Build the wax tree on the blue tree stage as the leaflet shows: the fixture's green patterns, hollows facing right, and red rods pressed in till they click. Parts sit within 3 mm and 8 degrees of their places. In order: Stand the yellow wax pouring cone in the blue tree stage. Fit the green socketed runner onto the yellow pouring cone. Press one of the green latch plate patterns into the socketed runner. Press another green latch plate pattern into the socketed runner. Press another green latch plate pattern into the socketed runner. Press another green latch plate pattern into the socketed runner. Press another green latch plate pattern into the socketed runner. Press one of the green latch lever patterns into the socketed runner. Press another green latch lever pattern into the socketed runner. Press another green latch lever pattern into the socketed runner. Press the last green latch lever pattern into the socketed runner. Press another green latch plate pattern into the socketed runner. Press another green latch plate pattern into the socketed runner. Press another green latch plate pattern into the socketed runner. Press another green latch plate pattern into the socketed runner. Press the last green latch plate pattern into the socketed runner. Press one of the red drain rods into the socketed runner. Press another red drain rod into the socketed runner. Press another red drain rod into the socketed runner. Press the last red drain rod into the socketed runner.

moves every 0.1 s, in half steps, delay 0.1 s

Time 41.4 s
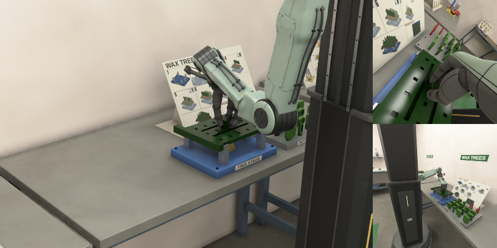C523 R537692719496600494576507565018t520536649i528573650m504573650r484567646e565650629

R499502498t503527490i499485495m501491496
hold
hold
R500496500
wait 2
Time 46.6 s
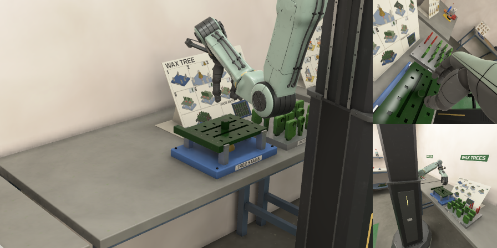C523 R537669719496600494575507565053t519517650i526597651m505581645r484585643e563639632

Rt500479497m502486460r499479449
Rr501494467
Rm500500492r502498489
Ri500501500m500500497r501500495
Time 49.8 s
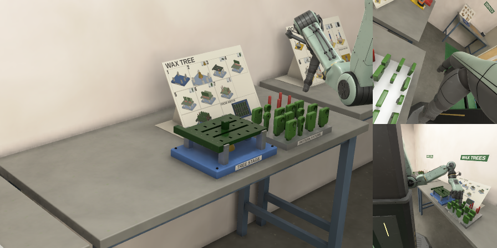C523 R626669748495600495589507546083t519487647i520625648m508553590r486548580e630639657

B480500500
B490500500
hold
hold
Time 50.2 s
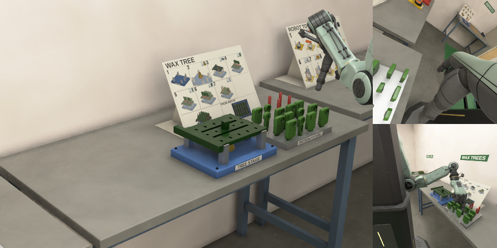C523 R636669751495600495589507546083t519487647i520625648m508553590r486548580e639639660

hold
hold
hold
R489506496500498500500t500508501i500497501
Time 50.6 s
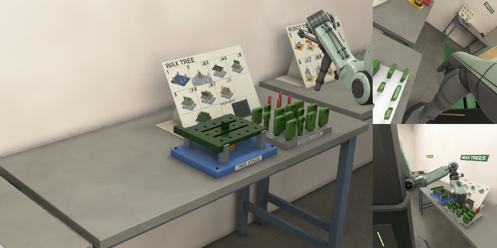C523 R635669751495600495589507546083t519487647i520625648m508553590r486548580e639639660

R477512493500494500500t500511501i500493501
R473514493502484499500t500513501i500491502
R475514494502476499500t500511500i500490500
R480512494502472499500t500511500i500490500
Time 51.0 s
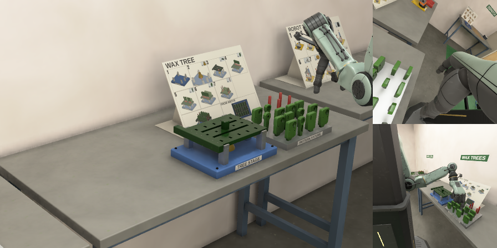C523 R631671750496600495586506551068t520498649i520618650m508553590r486548580e639639657

R481512493502472499500t500511500i500490500
R481512493502472499500t500511500i500490500
R480510494502472499500t500511500i500490500
R480510494502472499500t500510500i500490500
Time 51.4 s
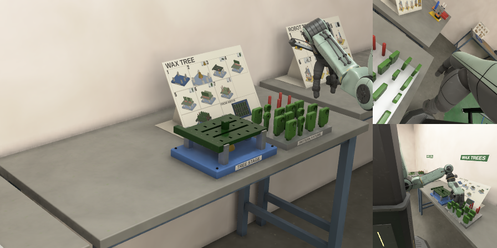C523 R626674749498600496571504570045t520513649i520603650m508553590r486548580e641641650

R480510496503472501500t500509500i500490500
R482510495503472501500t500509500i500489500
R481510493502472499500t500509500i500489500
R481512493502472499500t500509500i500489500
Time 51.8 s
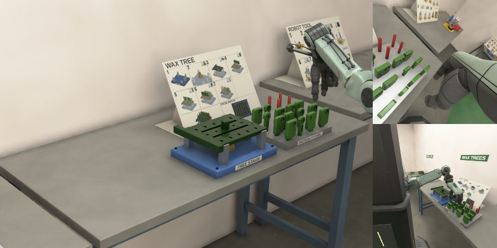C523 R622676748499600497556503583029t519524649i520591650m508553590r486548580e643641646

R482512495503472501500t500505500
R482510495503472501500t501505499i501493499m500500499r500500499
R481510493501472502500t500499500i500498500m500499500r500501500
R481510493503472501500t500502500i500497500m500500501
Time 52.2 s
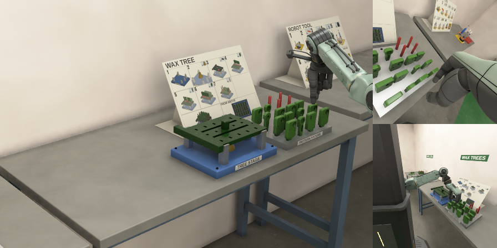C523 R618678747501600498537502593015t520532649i520580650m508553589r486548580e645641642

R482512495503472501500t500504499i500496499m500501500
R482512495503472501500t501515496i502485496m500500497r500500497
R482510495503472501500t500501500i500499500m499500500r500499500
R481510493503472501500t500502500i500498500m500499500r500499500
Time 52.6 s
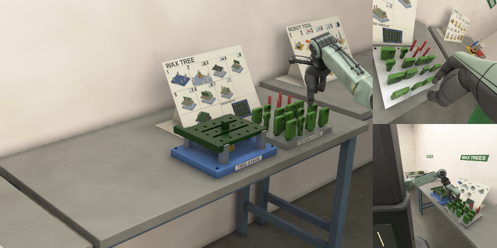C523 R614681745501600500515500599006t520538647i521573649m508553588r486549579e646641638

R480512494503472501500t501507498i501493498m500500497r500500497
R482512495501472502500t500498501i500502501m500500501r500500501
R482512495501472502500t499494502i499507502
R482512495503474501500
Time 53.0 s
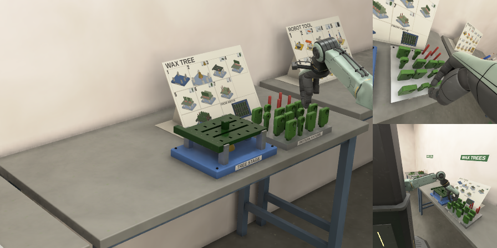C523 R610683744501600501493499600000t521543646i522568648m508552587r486548577e647641635

R482512495503474501500
R484512494501472502500
R484512494501472502500
R484514494503472501500
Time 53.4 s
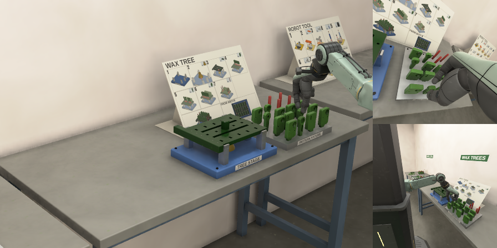C523 R606686743500600502472498596010t519535649i521576650m508552590r486548580e648641634

R484514494503472501500
R485514496502472504500
R485514496502472504500
R483516497501472502500
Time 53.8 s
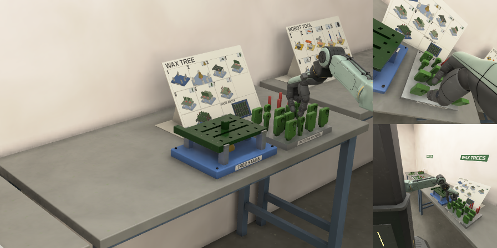C523 R602689742498600504452496588010t519535649i521576650m508552590r486548580e648641634

R485520496501474502500
R485528496501482502500
R487536495500490500500
R492536497
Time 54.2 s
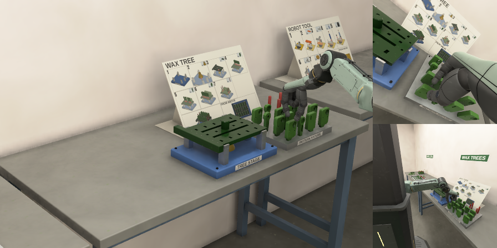C523 R598694741497600504436495577010t519535649i521576650m508552590r486548580e647641636

R497528499
R500514500
hold
hold
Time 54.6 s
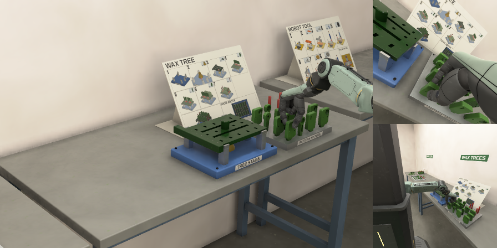C523 R597700741497600504435495576010t519535649i521576650m508552590r486548580e647641637

Rt500503500i500499500
R500500500t500506500i500495500
Rt500506500
Rt500505500i500495500
Rt500502500i501495500
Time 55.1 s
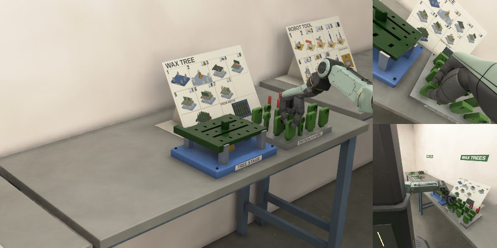C523 R597700741497600504435495576003t519540649i521573650m508552590r486548580e647641636

Rt501503499i501496499m500500499r500500499
Rt501507497i501493497m500500497r500500497
Rt501511496i501491496m500500496r500500496
R500496500m500500496r500500496
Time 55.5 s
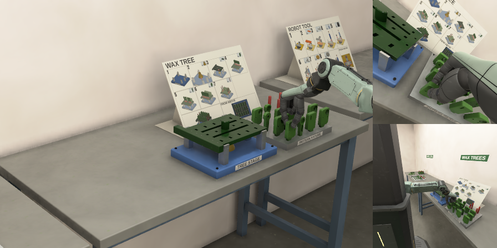C523 R597700741497600504435495576002t520541649i522571650m508552589r486548579e647641636

R500478500m500500496r500500496
R497458499500498500500m500500496r500500497
R482440495500488500500m500500496r500501497
R467430491500480500500m500500496r500501497
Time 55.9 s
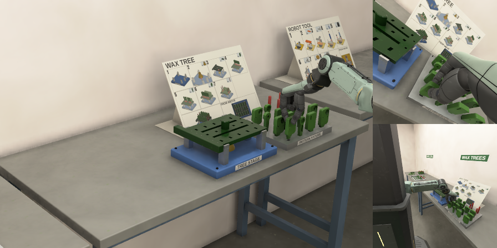C523 R597696741497600504435495576001t519542648i521571650m508553583r486548574e647641636

R455438488498472501500
R446452483498466501500m500500497r500501497
R439460482498462501500m500500497r500501497
R435468479498462501500
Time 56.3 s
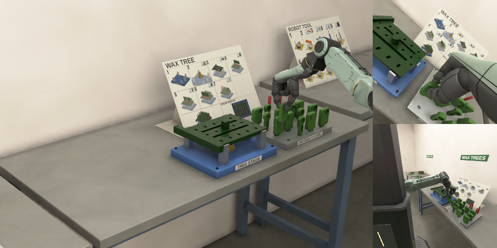C523 R586681737496600503419495558001t519542648i521571650m508553579r486550570e644641644

R434472480500464500500m500501498r500502498
R431476479500464500500
R431478479498462501500
R431480479498462501500
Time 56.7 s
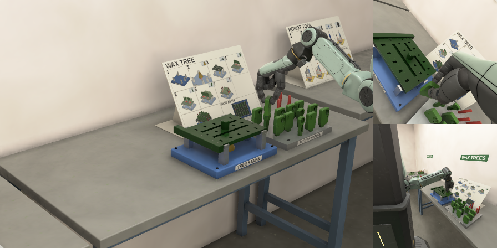C523 R573676733496600503407495536001t519542648i521571650m508554576r486552567e641641650

R432480481498464501500
R432480481499464503500
R431478479499464503500
R431478479498464501500
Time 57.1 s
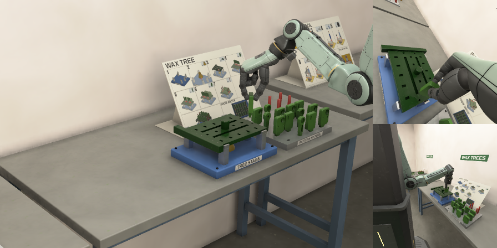C523 R558671729495600501401495509002t519542648i521571650m508554576r486552567e634638659

R431480479498464501500
R431480479498464501500
R431480479501464502500
R434480480501464502500
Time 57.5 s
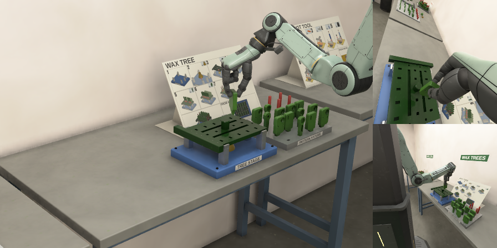C523 R542667724495600499402495481002t519542648i521571650m508554576r486552567e623634669

R433484478498464501500
R431490479498464501500
R429498480500464500500
R432510481501466502500
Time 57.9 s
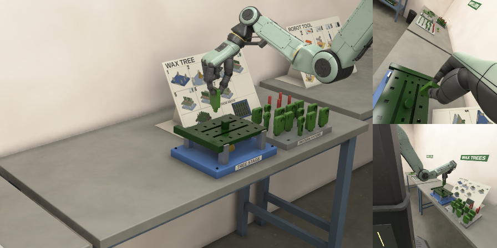C523 R525664718496600497413495451002t519542648i521571650m508554576r486552567e607624679

R443532482501472502500
R458548486500482500500
R479548492499492503500
R495540498499498503500
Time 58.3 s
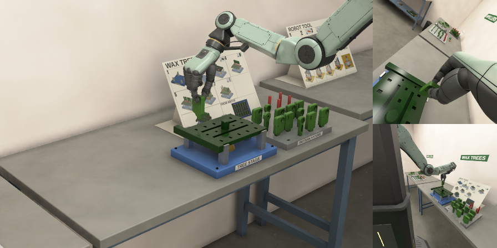C523 R514671715497600497423496436002t519542648i521571650m508554576r486552567e599618682

R503522501
R501504502
R500500500
hold
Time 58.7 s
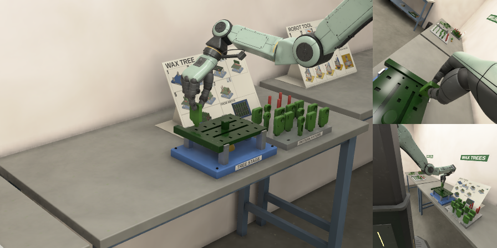C523 R513676715496600496424494435002t519542648i521571650m508554576r486552567e598617683

hold
R503506501501504502500
R503512503502506504500
R503512501
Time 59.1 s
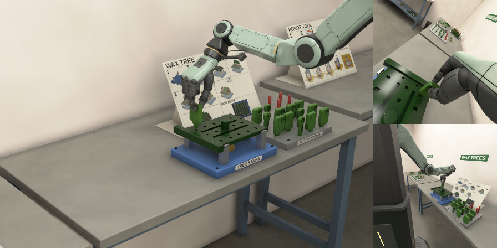C523 R513677715495600497423494436002t519542648i521571650m508554576r486552567e599618682

R500508500501502502500
R500510500
R500510500
R500506500
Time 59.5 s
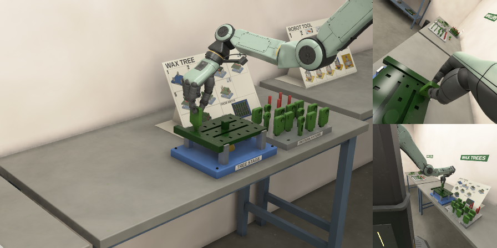C523 R514679715494600497422493438002t519542648i521571650m508554576r486552567e600619681

hold
hold
R499502498t503512497i502488497r500500501
R499508498t504521493i504480493m500500501r500499502
R500510500t504528489i505473488r500499501
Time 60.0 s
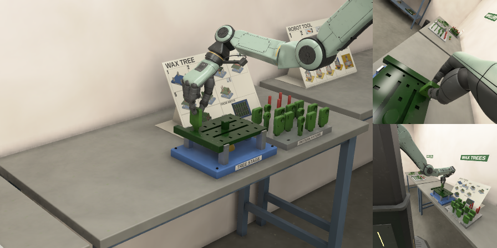C523 R513680715494600497422493438001t519542648i521571650m508554576r486552567e600619681

R502512499t504528489i505472488m501500500
R502518499t504528489m500500499
R502522499r500501499
R502524499
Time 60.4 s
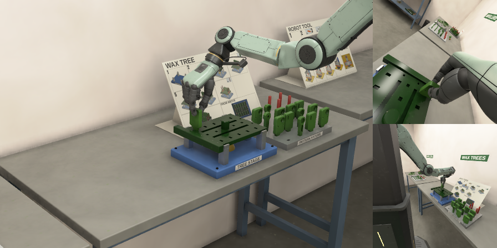C523 R513681715493600497422493437000t519543648i521570650m509554576r486551568e600619682

Rt503528489i505472488
hold
hold
R499514498t501515495i501485495
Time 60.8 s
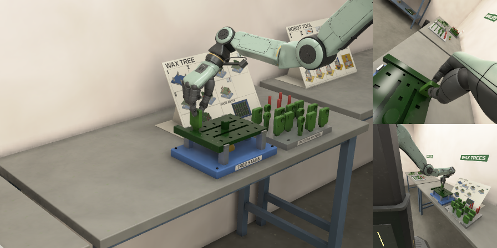C523 R513681715493600497422493438000t520543648i523570650m508554576r486552568e600619682

R501508497t499500500i499500500
R501504497t499499500i499500500
R499500498i499500500
R500498500t500500499i499500500
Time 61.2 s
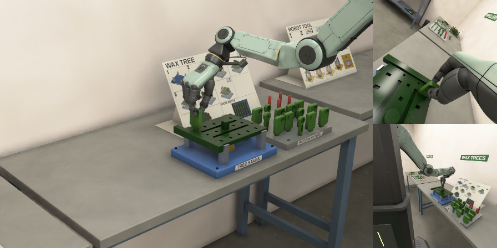C523 R513681715494600497422493438003t519541648i522572650m508554576r486552568e600619681

R500496500t500500499i499501499
R500492500t500497500i499504499
R502484499t500496500i499505499
R505472502i500503500
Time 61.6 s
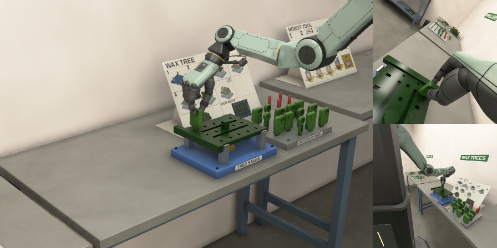C523 R513680715494600497422493437006t519539648i521574649m508554576r486552568e600619681

R513464505500504500500m500500502r500498505
R533470516499512498500t500499501i500500501m500499508r500499506
R553484524499522498500m500499506r500499506
R559496528500530500500i499500500m500497506r500499506
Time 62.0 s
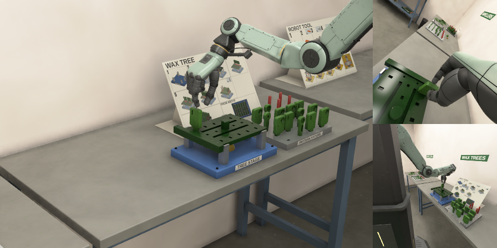C523 R519673718494600498418494443010t519536648i521577650m508553581r486551573e603622680

R558506526500534500500m500498505r500498505
R555512525499534498500r500498504
R555514525499534498500m500500503
R555514525500536500500m500501502r500500501
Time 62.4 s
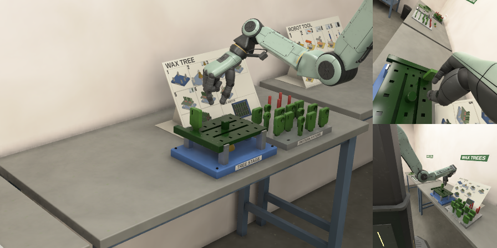C523 R531674724494600499406494465009t519535649i521577650m508550587r486548579e615629675

R555516525500536500500r500500501
R556516527499536498500m500501501
R555516525499536498500m500501501
R554516526502534499500m500501501
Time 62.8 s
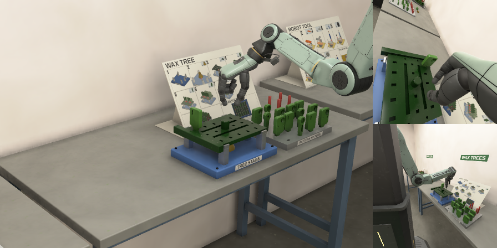C523 R544678730494600500400494493010t519535649i521577650m508551588r486548580e625634668

R554516526502534499500
R555516525500536500500
R555516525500536500500
R554516526501534497500
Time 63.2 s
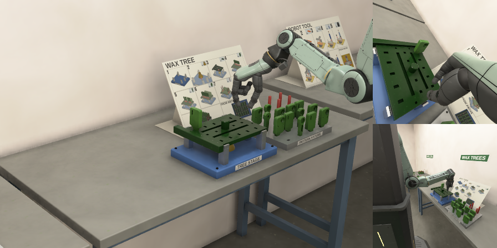C523 R556681736494600501402494521010t519535649i521577650m508552589r486548580e633638661

R554516526501534497500
R554518526500536500500
R553518524500536500500
R553518524501534497500
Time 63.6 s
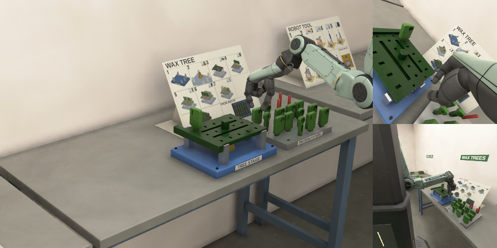C523 R568685742494600502412494547010t519535649i521577650m508552589r486548580e638640655

R554518526502536499500
R553522524500536500500
R553526524499532498500
R550536523501524497500
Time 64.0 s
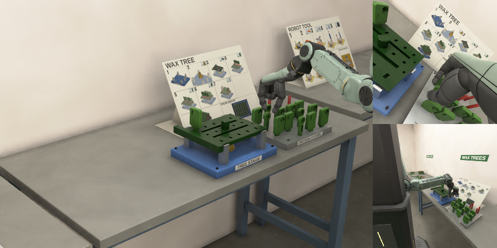C523 R581689747495600503427495569010t519535649i521577650m508552589r486548580e641641650

R543546522502516499500
R526546513502508499500
R508538503
R499520498
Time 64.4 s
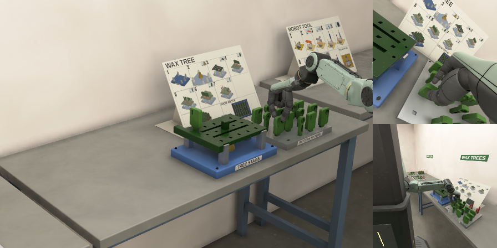C523 R588699751496600504435495576010t519535649i521577650m508552589r486548580e643641648

hold
hold
R500500500
Rt500502500i500499500
Rt500506500i500496500
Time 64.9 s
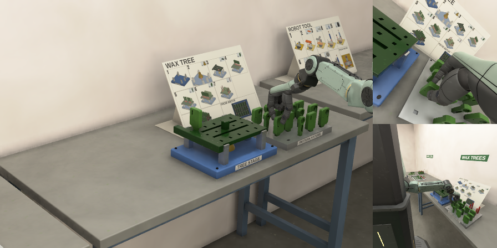C523 R588700751497600504435495576010t519536649i521577650m508552589r486548580e643641648

hold
Rt500505500i500495500
Rt500505500i500495500
Rt500501500i500499500
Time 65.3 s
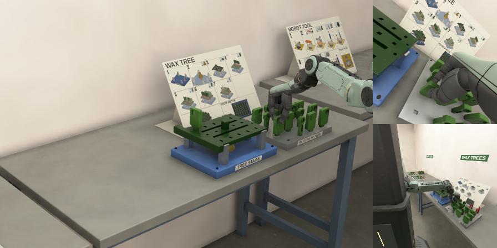C523 R588700751497600504435495576002t519541649i521573650m508552589r486548580e643641648

Rt501505498i501496498m500500499r500500499
Rt501508497i501493497m500500497r500500497
R500498500t501511497i501490497m500500496r500500496
R500480500t501510497m500500496r500500496
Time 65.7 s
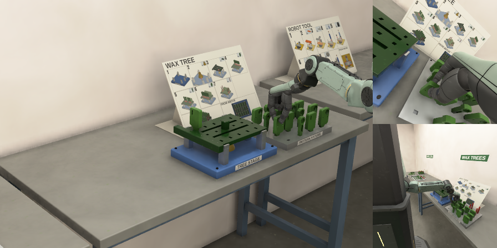C523 R588700751497600504435495576001t519542649i521572650m508552587r486548578e643641648

R499458498500498500500m500500496r500500497
R494442496500490500500m500500496r500500497
R487434495500480500500m500500496r500501497
R477436493498470501500
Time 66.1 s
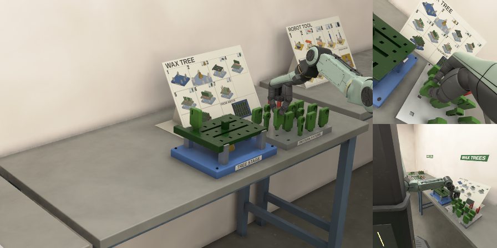C523 R587690750496600504431494572000t519543648i521572650m508552582r486548573e643641648

R471446489498466501500m500500496r500501497
R463456486500464500500
R457462482500464500500m500500497r500501497
R452468478498464501500m500501498
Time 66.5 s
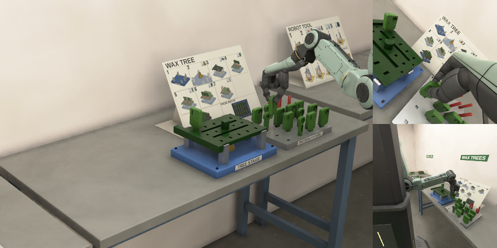C523 R579678747495600504413494549000t519543648i521572650m508553578r486550570e640640655

R448474478498464501500
R446482478498464501500m500501499r500502499
R446488478498464501500
R444490477498464501500
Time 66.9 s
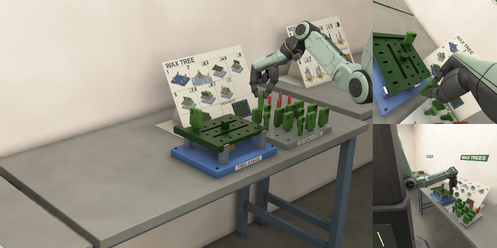C523 R569674743495600502404494527001t519543648i521572650m508554576r486551568e637638661

R445494477500464500500
R445494475500464500500
R445494475498464501500
R445494477498464501500
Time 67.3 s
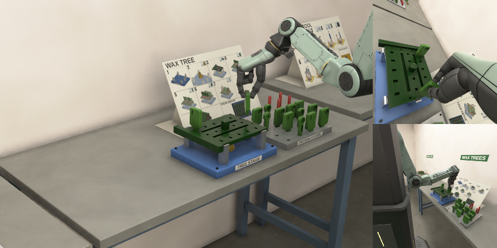C523 R556673737495600501400495499001t519543648i521572650m508554576r486552568e631636668

R445494477498466501500
R445494477498466501500
R445496477501464502500
R445496477501464502500
